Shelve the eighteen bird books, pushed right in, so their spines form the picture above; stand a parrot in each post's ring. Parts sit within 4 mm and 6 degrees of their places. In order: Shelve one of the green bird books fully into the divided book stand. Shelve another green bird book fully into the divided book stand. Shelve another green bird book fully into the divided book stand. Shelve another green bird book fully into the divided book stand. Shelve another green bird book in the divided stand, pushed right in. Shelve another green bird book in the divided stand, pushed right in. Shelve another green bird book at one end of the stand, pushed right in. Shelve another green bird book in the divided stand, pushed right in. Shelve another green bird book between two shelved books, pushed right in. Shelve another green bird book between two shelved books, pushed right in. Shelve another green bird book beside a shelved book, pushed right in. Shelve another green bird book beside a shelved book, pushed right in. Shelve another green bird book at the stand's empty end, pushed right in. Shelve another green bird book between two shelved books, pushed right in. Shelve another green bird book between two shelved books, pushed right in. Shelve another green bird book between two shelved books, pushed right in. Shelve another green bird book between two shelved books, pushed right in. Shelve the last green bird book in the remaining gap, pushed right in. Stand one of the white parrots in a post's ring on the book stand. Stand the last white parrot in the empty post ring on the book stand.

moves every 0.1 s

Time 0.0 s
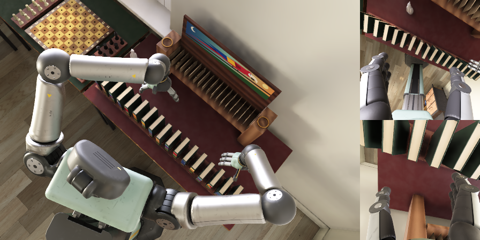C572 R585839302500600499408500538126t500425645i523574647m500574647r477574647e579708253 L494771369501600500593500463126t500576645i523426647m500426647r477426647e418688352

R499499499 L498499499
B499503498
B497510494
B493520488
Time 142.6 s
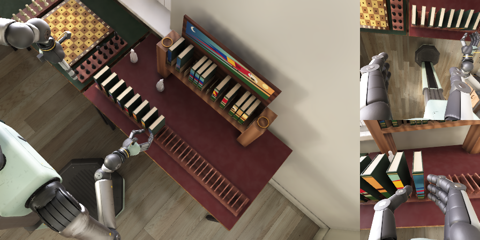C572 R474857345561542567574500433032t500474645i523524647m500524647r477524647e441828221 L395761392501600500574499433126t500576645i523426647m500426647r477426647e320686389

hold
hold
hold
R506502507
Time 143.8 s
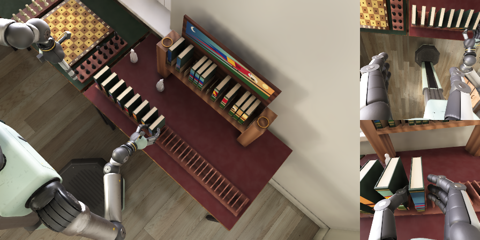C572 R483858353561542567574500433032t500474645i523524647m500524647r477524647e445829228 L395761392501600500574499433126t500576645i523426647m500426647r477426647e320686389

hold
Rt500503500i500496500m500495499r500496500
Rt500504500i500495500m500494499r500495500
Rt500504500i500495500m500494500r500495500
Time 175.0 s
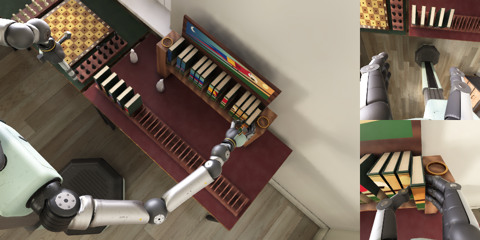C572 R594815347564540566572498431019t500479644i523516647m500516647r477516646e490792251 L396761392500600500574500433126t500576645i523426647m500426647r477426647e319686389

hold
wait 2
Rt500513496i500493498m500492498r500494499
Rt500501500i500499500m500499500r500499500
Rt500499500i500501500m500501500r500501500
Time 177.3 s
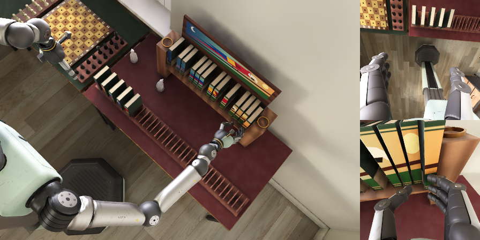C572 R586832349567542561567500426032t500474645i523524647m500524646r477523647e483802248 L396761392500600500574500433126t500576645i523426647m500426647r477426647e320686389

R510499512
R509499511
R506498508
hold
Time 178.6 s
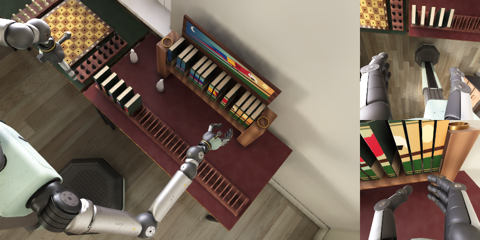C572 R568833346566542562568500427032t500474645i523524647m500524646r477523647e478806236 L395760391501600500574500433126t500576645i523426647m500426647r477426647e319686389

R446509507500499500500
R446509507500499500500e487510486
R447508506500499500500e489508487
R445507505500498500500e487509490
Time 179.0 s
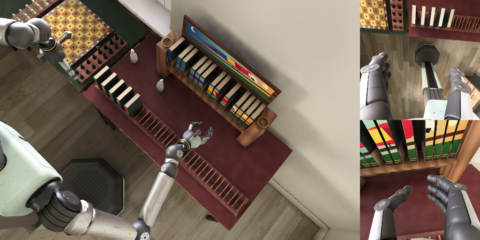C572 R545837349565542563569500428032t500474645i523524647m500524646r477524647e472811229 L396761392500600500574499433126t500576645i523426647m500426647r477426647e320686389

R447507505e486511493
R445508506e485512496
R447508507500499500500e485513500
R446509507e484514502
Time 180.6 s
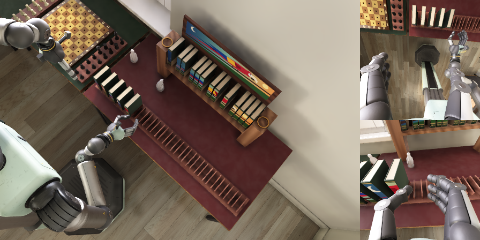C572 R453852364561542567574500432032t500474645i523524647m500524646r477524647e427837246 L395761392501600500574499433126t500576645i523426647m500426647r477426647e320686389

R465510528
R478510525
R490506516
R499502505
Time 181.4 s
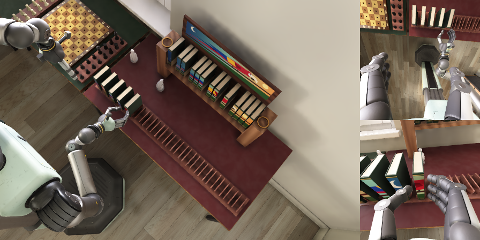C572 R442856376562542567574500432032t500474645i523524647m500524646r477524647e418838258 L395761392501600500574499433126t500576645i523426647m500426647r477426647e320686389

hold
hold
R501500498
R502500497
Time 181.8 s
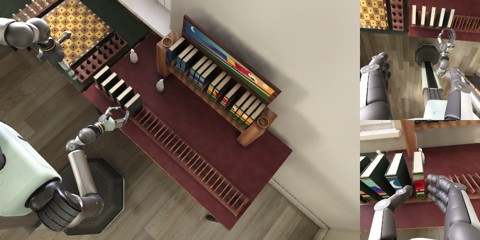C572 R443856376561542567574500432032t500474645i523524647m500524646r477524647e418838258 L395761392501600500574499433126t500576645i523426647m500426647r477426647e320686389

hold
hold
hold
R506501505
R513503511
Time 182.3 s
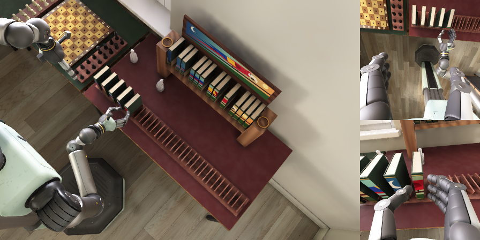C572 R444857376562542567574500432032t500474645i523524647m500524646r477524647e419838258 L395761392501600500574499433126t500576645i523426647m500426647r477426647e320686389

R516502515
R515502515e512498512
R510500509e509499508
hold
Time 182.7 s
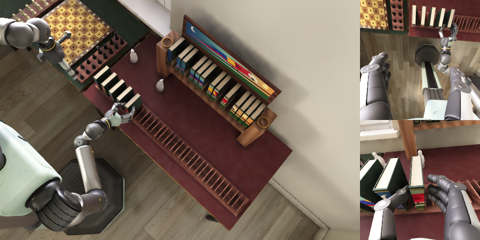C572 R450858383561542567574500432032t500474645i523524647m500524646r477524647e423838262 L395761392501600500574499433126t500576645i523426647m500426647r477426647e320686389

hold
hold
Rt500501500i500498499m500499500r500498500
Rt500504500i500494499m500496500r500495500
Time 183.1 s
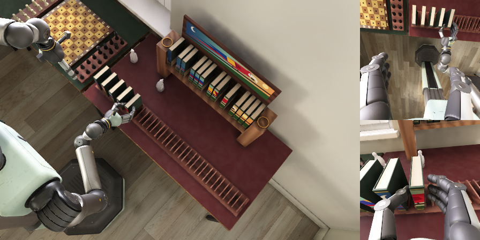C572 R450858382561542567574500432032t500474645i523524647m500524646r477523647e422838262 L395761392501600500574499433126t500576645i523426647m500426647r477426647e320686389

Ri500495500
Rt500504500i500496500m500496500r500495500
Rt500504500i500496500m500496500r500495500
Rt500499500i500495500r500495500
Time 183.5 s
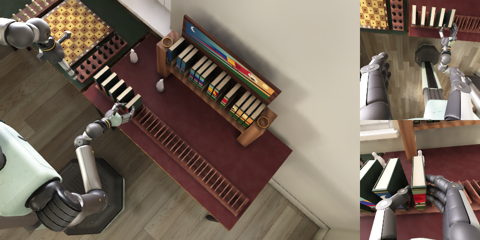C572 R450858382561542567574500432024t500477645i523519647m500520646r477518647e422838262 L395761392501600500574499433126t500576645i523426647m500426647r477426647e320686389

Rt500499500i500501500m500496501r500499500
Ri500501500m500496501
Rm500496500r500501500
Rt500501500i500499500m500499500r500498500
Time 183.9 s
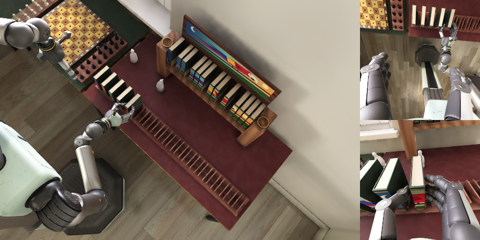C572 R450858382561542567574500432023t500475645i523519647m500516647r477517647e422838262 L395761392501600500574499433126t500576645i523426647m500426647r477426647e320686389

Rt500511497i500494499m500495498r500494498
Rt500520492i500489496m500491496r500489496
R500497499t500526488i500487495m500487494r500486494
R500483500t500524490r500487495
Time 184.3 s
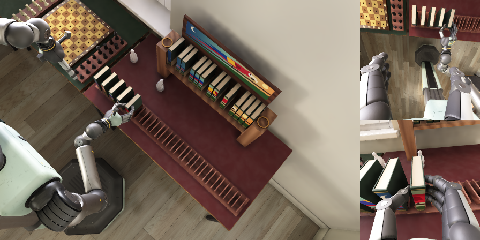C572 R450857382561543566574499432019t500478644i523516646m500516646r477515646e422838262 L395761392501600500574499433126t500576645i523426647m500426647r477426647e320686389

R502467499t500524490m500486495r500486495
R513460496e510498506
R526462492e520497501
R540469488e527496494
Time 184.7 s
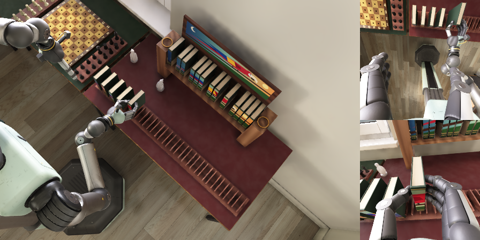C572 R456843381561542567574500432019t500478644i523516646m500515646r477515646e426837264 L395761392501600500574499433126t500576645i523426647m500426647r477426647e320686389

R546478486e531495487
R549482485e533493483
R549481485501501499500e533491481
R548482485
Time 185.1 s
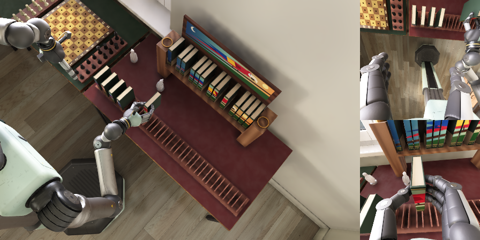C572 R480834375562542566573500432019t500478644i523516646m500515646r477515646e440834257 L395761392501600500574499433126t500576645i523426647m500426647r477426647e320686389

R549481485501500498500
R547482485
R548482485
R547482485500501499500
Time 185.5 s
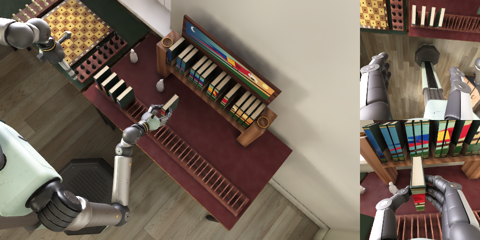C572 R501826368563541566573499431019t500478644i523516646m500515646r477515646e449830248 L395761392501600500574499433126t500576645i523426647m500426647r477426647e320686389

R548481485e509495494
R548481486e508497499
R548482485e507497504
R547482485e508496509
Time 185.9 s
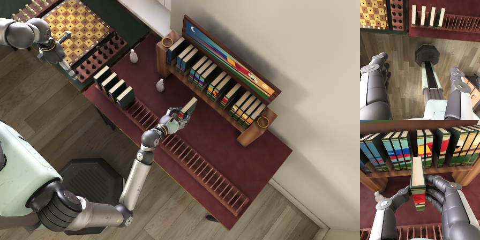C572 R523819362564541565572498431019t500478644i523516646m500515646r477515646e453829247 L396761392501600500574499433126t500576645i523426647m500426647r477426647e320686389

R547482486500500499500e512494511
R542484488e514493512
R535486492e514492512
R527490501e514491513
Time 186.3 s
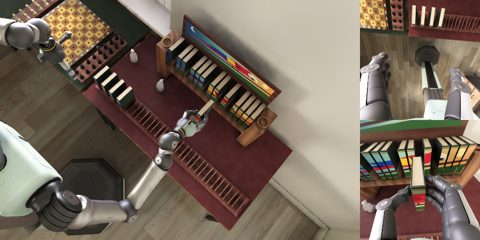C572 R541813358564541565572498431019t500478644i523516646m500515646r477515646e458826251 L396761392500600500574500433126t500576645i523426647m500426647r477426647e320686389

R521494509501501499500
R515497512
R510498511
R506497508
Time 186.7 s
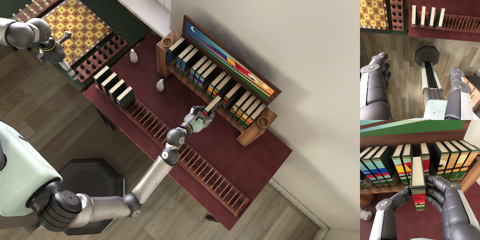C572 R548813363565540565572498430019t500478644i523516646m500515646r477515646e462823257 L396761392500600500574500433126t500576645i523426647m500426647r477426647e320686389

R503498505
hold
hold
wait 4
R498497500
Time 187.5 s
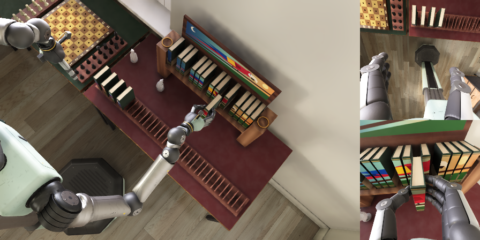C572 R549813364565540565572498430019t500478644i523516646m500515646r477515646e463822258 L396761392500600500574499433126t500576645i523426647m500426647r477426647e319686389

hold
hold
hold
R500498501499499499500
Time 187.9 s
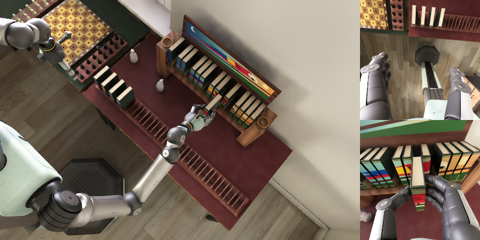C572 R548812365565540565572497430019t500478644i523516646m500515646r477515646e463822258 L396761392500600500574500433126t500576645i523426647m500426647r477426647e319686389

R503497503
R506497506
R506499508
R504498505500500499500
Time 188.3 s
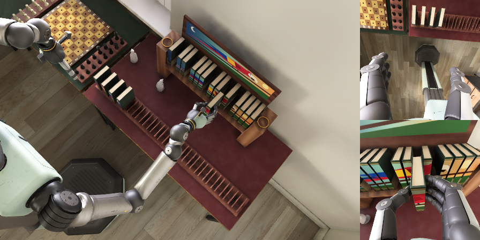C572 R551812368564541565572496431019t500478644i523516646m500515646r477515646e465821261 L396761392500600500574500433126t500576645i523426647m500426647r477426647e319686389

hold
hold
R498498498500500500500
R498498499
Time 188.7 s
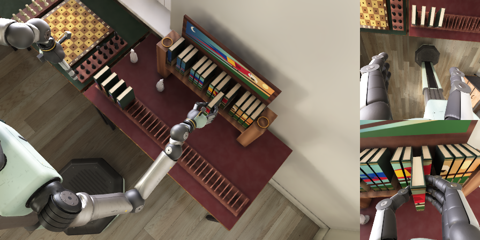C572 R551812368564541565572496431019t500478644i523516646m500515646r477515646e465820261 L396761392500600500574500433126t500576645i523426647m500426647r477426647e319686389

hold
hold
hold
R507498508
R514499517
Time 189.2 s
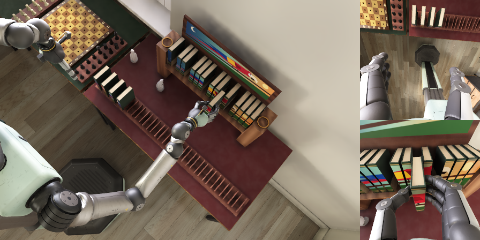C572 R554812370564541565572496431019t500478644i523516646m500515646r477515646e466819263 L395761392501600500574500433126t500576645i523426647m500426647r477426647e319686389

R517499520e513486519
R516500519e512485518
R511502513
R506505507
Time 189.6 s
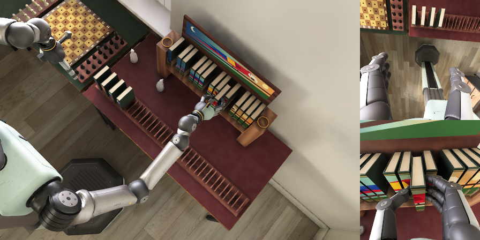C572 R560814378564541565572496431019t500478644i523516646m500515646r477515646e470814270 L396761392500600500574500433126t500576645i523426647m500426647r477426647e319685389

R501504502
R499500500
hold
hold
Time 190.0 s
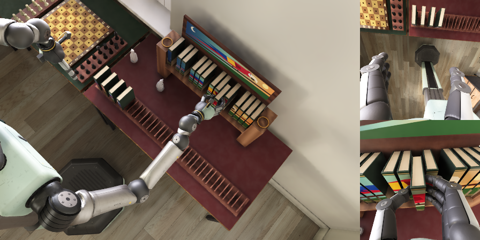C572 R561814378565541565572496431019t500478644i523516646m500515646r477515646e470814271 L395761392501600500574499433126t500576645i523426647m500426647r477426647e319686389

Rt500518494i500490497m500489496r500490497
Rt500506498i500497499m500496499r500497499
Rt500499500i500501500m500501500r500501500
hold
Ri500501500m500501500r500501500
Rt500499500i500501500m500501500
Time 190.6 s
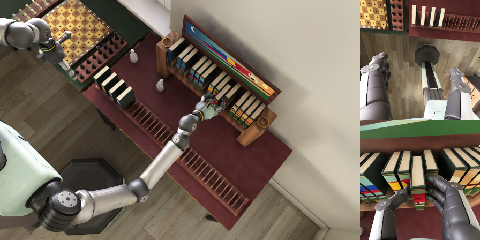C572 R561814378565540565572496431023t500476645i523518646m500517647r477517647e470814271 L395761392500600500574499433126t500576645i523426647m500426647r477426647e319686389

Rt500497500i500503500m500503500r500503500
Rt500497500i500503500
R499499499
Rt500499500i500503500m500504500r500504500
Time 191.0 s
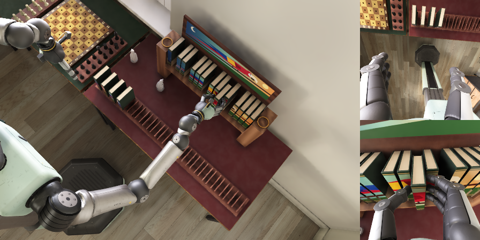C572 R561815378564541565572496431029t500473645i523521647m500520647r477520647e470814271 L396761392500600500574499433126t500576645i523426647m500426647r477426647e319686389

R498500498t500501500i500503500m500504500r500504500
R493509492500500501500
R487519486500499502500r500502500
R481529483501499502500
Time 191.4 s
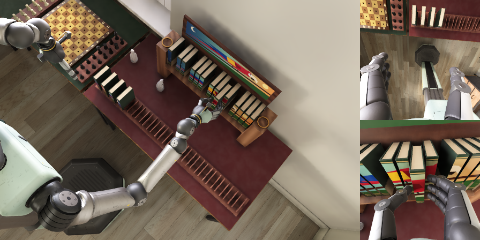C572 R557821375563542565573497432032t500474645i523524647m500524647r477523647e468817268 L396761392500600500574499433126t500576645i523426647m500426647r477426647e319686389

R478533484501499501500e485517478
R479528496501499502500
R484518510501499502500
R495508516
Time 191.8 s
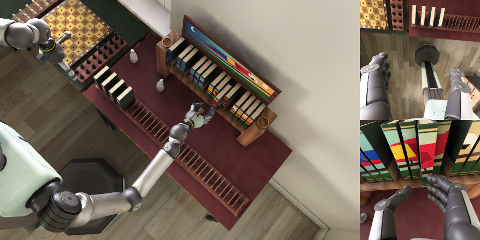C572 R549832375561542567574500433032t500474645i523524647m500524647r477524647e462822263 L395761392501600500574500433126t500576645i523426647m500426647r477426647e319686389

R506501515
R511499514
R512499513
R511499512
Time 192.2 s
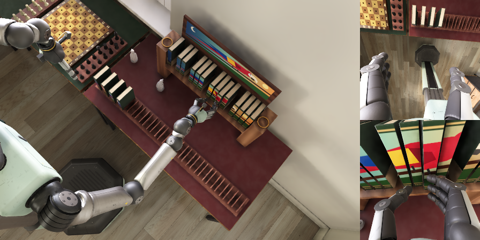C572 R555832381561542567574500432032t500474645i523523646m500524647r477524647e464819270 L395761392501600500574500433126t500576645i523426647m500426647r477426647e320686389

R509498510
hold
R501499501i500502501
hold
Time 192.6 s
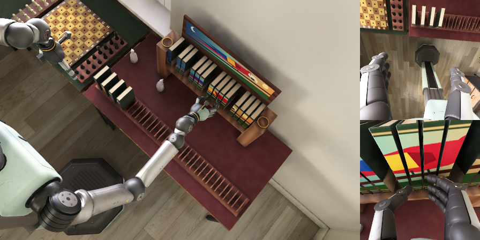C572 R556832383561542567574500432032t500474645i523523646m500524647r477524647e466818273 L395761392501600500574499433126t500576645i523426647m500426647r477426647e320686389

hold
R488497490i500502501e497506487
R475496479e490514474
R462500478e483519471
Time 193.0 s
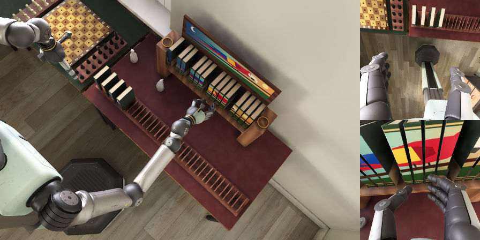C572 R551831379561542567574500432032t500474645i523525647m500524647r477524647e464821267 L396761392500600500574499433126t500576645i523426647m500426647r477426647e320686389

R453503484i500499500e478519474
R447507491e477517479
R447509498e478514484
R448512500e479512487
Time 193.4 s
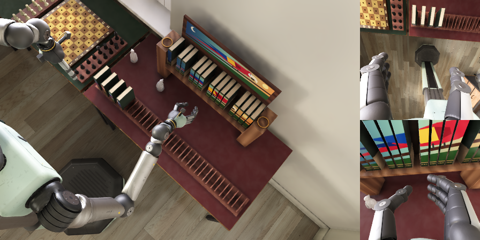C572 R529834375561542567574500433032t500474645i523524647m500524647r477524647e454828257 L395761392501600500574499433126t500576645i523426647m500426647r477426647e319686389

R449511500e481510488
R448511499e482509489
R446511499e482508492
R448510499
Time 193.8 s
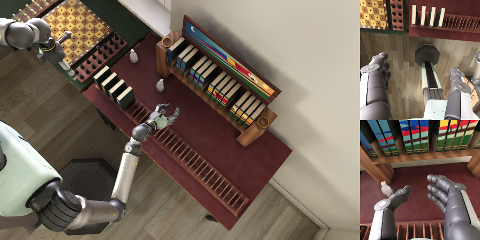C572 R504840375561542567574500433032t500474645i523524647m500524647r477524647e445833251 L395761392500600500574499433126t500576645i523426647m500426647r477426647e320686389

R447511500
R448511500
R447511499
R449511498e476506504
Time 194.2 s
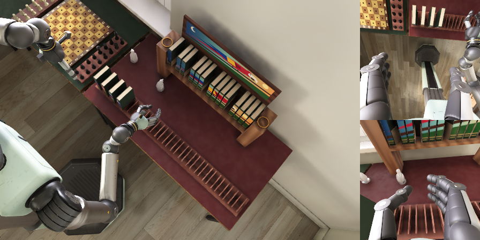C572 R481845375561542567574500433032t500474645i523524647m500524647r477524647e435836251 L395761392500600500574499433126t500576645i523426647m500426647r477426647e320686389

R447511499e474506506
R448510500
R449510500
R447510503
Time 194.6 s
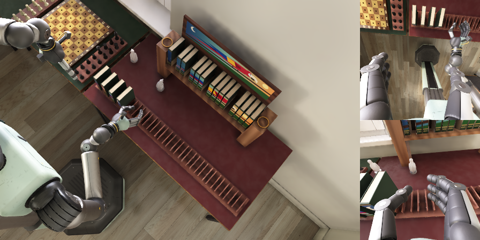C572 R458850375561542567574500433032t500474645i523524647m500524647r477524647e422838254 L395761392501600500574499433126t500576645i523426647m500426647r477426647e320686389

R447510507
R449509511e469500517
R452509514e472498520
R462509516
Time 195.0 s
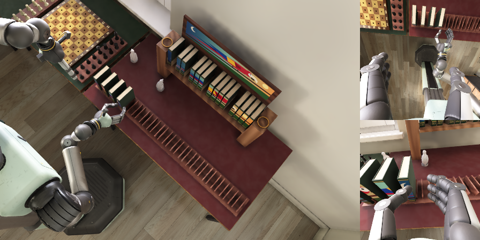C572 R436854381561542567574500432032t500474645i523524647m500524647r477524647e407839260 L395761392501600500574499433126t500576645i523426647m500426647r477426647e320686389

R472509516
R486506511
R498502504
R502500500
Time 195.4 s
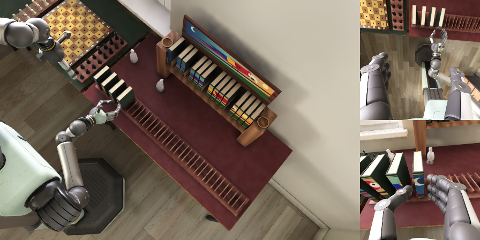C572 R431856385562542567574500432032t500474645i523524647m500524647r477524647e402837266 L395761392501600500574499433126t500576645i523426647m500426647r477426647e320686389

hold
hold
hold
hold
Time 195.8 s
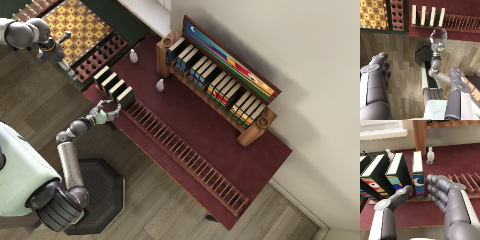C572 R431856385561542567574500432032t500474645i523524647m500524647r477524647e402837266 L395761392501600500574499433126t500576645i523426647m500426647r477426647e320686389

hold
R501500498
R502500498
hold
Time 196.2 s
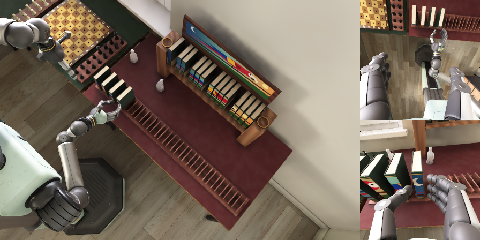C572 R432856385561542567574500432032t500474645i523524647m500524647r477524647e402838265 L395761392501600500574499433126t500576645i523426647m500426647r477426647e320686389

hold
hold
R507501506
R514502513
R516502516e512498515
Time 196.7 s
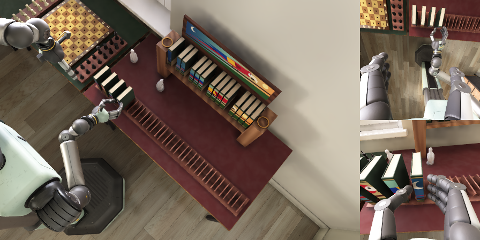C572 R435857388561542567574500432032t500474645i523524647m500524647r477524647e404837268 L395761392501600500574499433126t500576645i523426647m500426647r477426647e320686389

R514502515e517498515
R509501508
hold
hold
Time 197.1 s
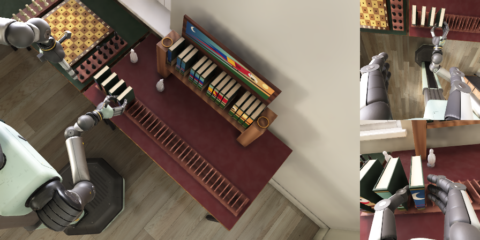C572 R439858393561542567574500432032t500474645i523524647m500524647r477524647e408837272 L395761392501600500574499433126t500576645i523426647m500426647r477426647e320686389

hold
Rt500501501i500498500m500497500r500498500
Rt500504501i500494500m500494500r500494500
Rt500505500
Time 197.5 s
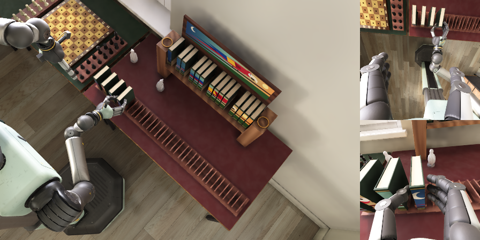C572 R438858392561542567574500432028t500475645i523522647m500521647r477522647e408837272 L395761392501600500574499433126t500576645i523426647m500426647r477426647e320686389

Rt500506500i500494500m500494500r500494500
Rt500506500i500494500m500494500r500494500
Rt500502499i500499499m500499499r500499499
Rt500511496i500495498m500495498r500495498
Rt500521491i500491496m500490496r500490496
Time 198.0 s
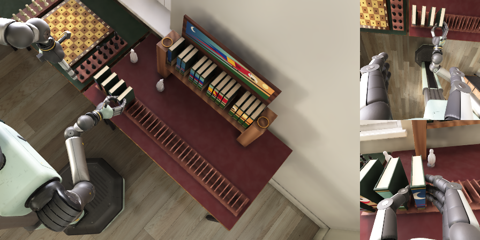C572 R439858392561542567574500432022t500478645i523518647m500518647r477518647e408837272 L395761392501600500574499433126t500576645i523426647m500426647r477426647e320686389

R500496499t500526488i500487495m500486495r500486495
R501483499i500487495
R502469500i500486495e507498509
R509459503e515497516
